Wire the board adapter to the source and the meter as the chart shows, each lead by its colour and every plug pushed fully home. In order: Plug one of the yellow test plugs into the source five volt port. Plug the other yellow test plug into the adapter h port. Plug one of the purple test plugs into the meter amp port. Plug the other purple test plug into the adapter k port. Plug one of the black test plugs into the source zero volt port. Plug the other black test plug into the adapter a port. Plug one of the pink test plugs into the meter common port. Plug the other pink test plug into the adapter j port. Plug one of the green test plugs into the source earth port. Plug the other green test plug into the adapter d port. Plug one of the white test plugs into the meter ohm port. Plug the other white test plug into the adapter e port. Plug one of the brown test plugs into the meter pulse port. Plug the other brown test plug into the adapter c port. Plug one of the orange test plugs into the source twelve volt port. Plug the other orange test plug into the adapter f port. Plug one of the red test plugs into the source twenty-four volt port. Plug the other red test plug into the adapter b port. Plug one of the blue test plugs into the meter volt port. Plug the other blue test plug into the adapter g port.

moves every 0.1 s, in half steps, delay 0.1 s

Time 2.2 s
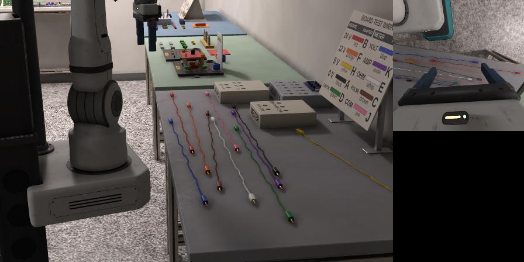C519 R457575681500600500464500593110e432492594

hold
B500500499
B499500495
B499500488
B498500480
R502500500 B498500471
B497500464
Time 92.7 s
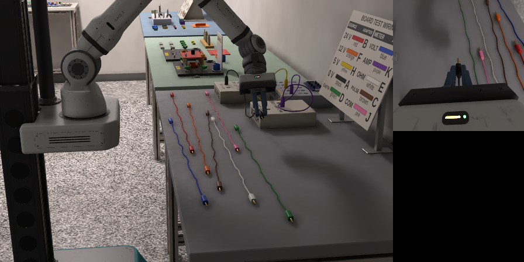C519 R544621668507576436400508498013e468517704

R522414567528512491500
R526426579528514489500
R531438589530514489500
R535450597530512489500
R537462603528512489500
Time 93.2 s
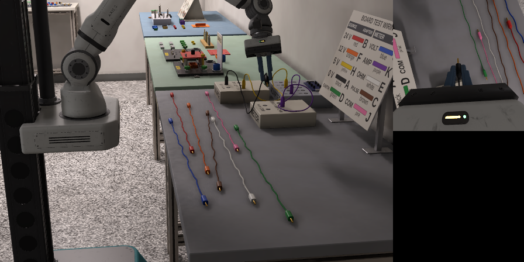C519 R550600687508590456402516514013e460510707

R537474607528514489500
R539482609528514491500
R539490611530512489500
R539496613530512489500
R539498611528514489500
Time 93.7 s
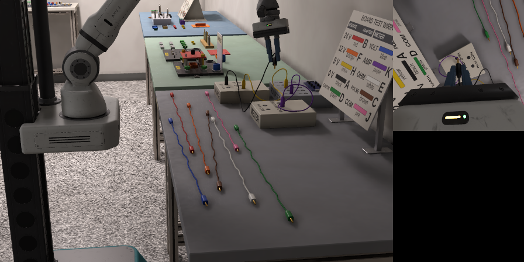C519 R559593716513597479406519529013e463513713

R541500611528514489500
R541502611530514489500
R541500613530512489500
R541500613530512489500
R541502613528514489500
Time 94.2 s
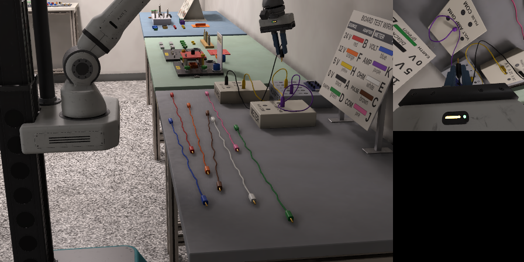C519 R570592746521598503413518545013e469519720

R541506611528514487500
R541508611530514487500
R541512609530514489500
R541518609528512489500
R541528607528512487500
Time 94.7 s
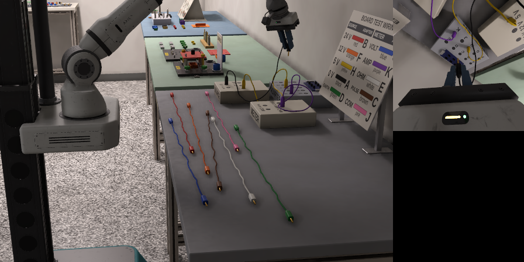C519 R580593776532592524421512560013e475528729

R539536603530514487500
R537550593530514489500
R532568583528512489500
R526586561520510491500
R515596538512506494500
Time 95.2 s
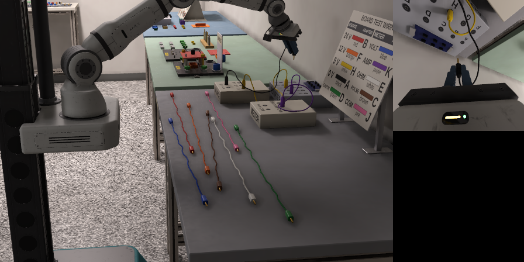C519 R590604802544579542429502570013e481540739

R509584520506504496500
R504564510
R502534504
hold
R500500500
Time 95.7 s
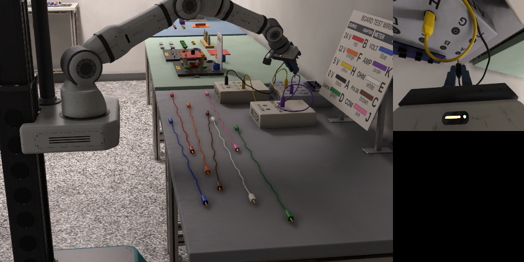C519 R592622808548576545431500573013e485550743

hold
hold
hold
R498504500
R498510500
R498514500
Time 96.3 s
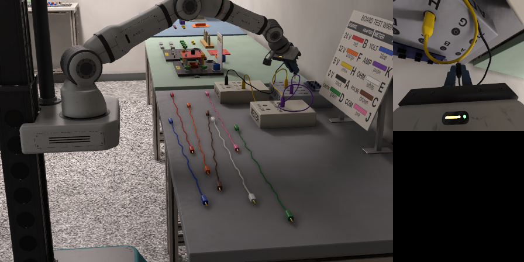C519 R592623808548576545431500573013e485550743

R498514500
R498512500
R500510500
R500510500
R500510500
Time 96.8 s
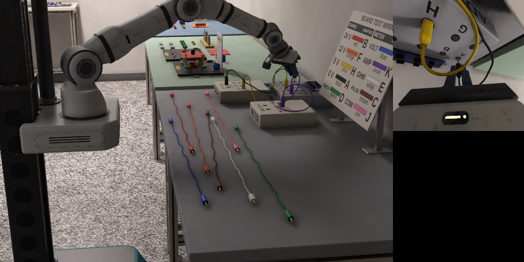C519 R592626808548576545431500572013e485551743

hold
hold
hold
R498512500
R498520500
R498528500
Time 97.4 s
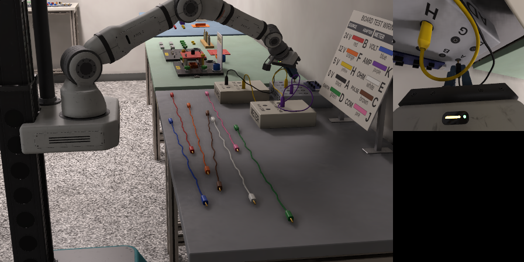C519 R592627808548575545431500573013e485552743

R498528498
R498528498
R498530500
R498530500
hold
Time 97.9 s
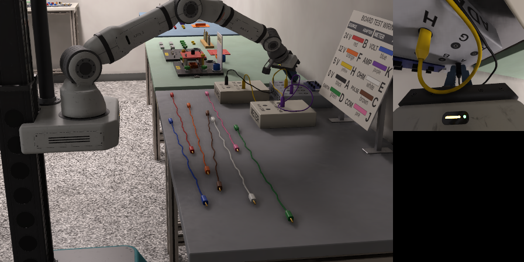C519 R592630808549574546431501573013e486553743

hold
R498514498
R498504498
R498500498
R498496498
R498494498
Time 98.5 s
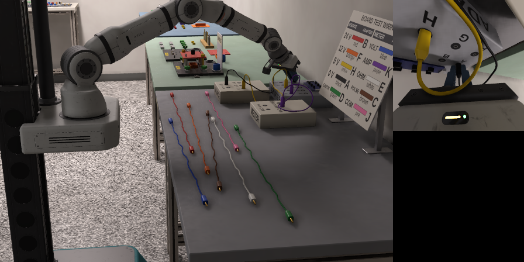C519 R592630808548575545431500573013e486553743

hold
hold
R498498498500500502510
R498500498500500502507
hold
R498498500500500500500
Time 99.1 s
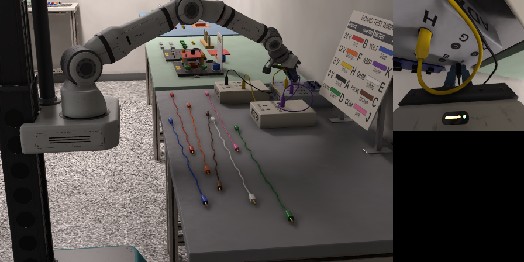C519 R592630808547576545431500572018e486553743

hold
hold
hold
hold
R498472498
R494440494498498500500
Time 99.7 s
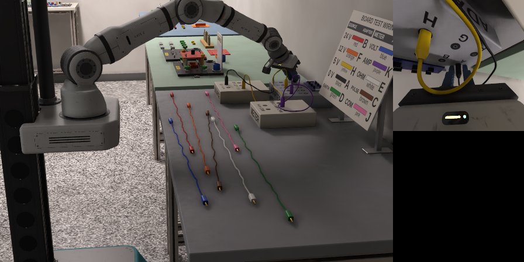C519 R592630808547576545431500572020e486553743

R488414486488494504500
R483406480480490509500
R481402471476490509500
R475404459474488509500
R466412445472488511500
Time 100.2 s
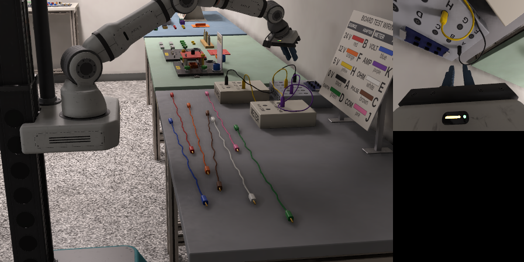C519 R588607803541584537426506567020e482544741

R462426433472488511500
R458442419474488511500
R451456409474488511500
R449472403474488511500
R449486399474488511500
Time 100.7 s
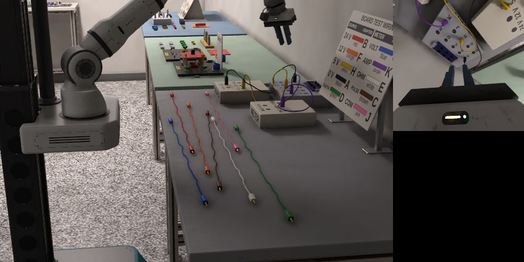C519 R577590783530593520418514556020e476531735

R449498395474488511500
R447506395472488511500
R447514397472488511500
R449522397472488511500
R451526395474488511500
